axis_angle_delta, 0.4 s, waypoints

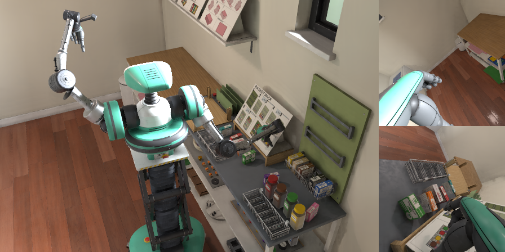R -23 -640 185, 15 -25 -96, 87 50 1, 69, tips 15 -10 124, 15 104 124, 7 43 74, -10 40 66, -21 39 59. L 393 267 793, 0 0 -100, -100 0 0, 96, tips 15 12 123, 21 -106 124, 4 -106 125, -13 -107 122, -28 -104 102. Base. Camera -1457 252 1543, 77 -23 -60, -32 -95 -4

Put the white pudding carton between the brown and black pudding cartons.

right position: 7.5 3.3 -1.3; rotation: 0.06 0.06 1.00 25.8; thumb: 0.0 0.0 0.0; index: 0.0 -0.1 0.0; middle: 0.0 0.0 0.0; ring: 0.0 0.0 0.0; little: 0.0 0.0 0.0
left position: 0.0 0.0 0.0
base: 0.0 0.0 0.0
